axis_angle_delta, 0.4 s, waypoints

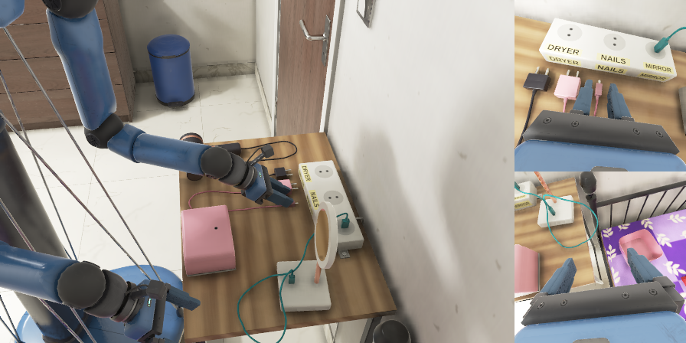R 423 -212 97, 72 16 -67, 26 -97 5, 94. L 538 217 39, 72 26 -64, 34 -94 0, 30. Base. Camera 635 -596 907, -15 71 -69, 98 21 0

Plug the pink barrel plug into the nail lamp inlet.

left position: 0.6 0.3 -2.2; gripper: 0.0
base: 0.0 0.0 0.0
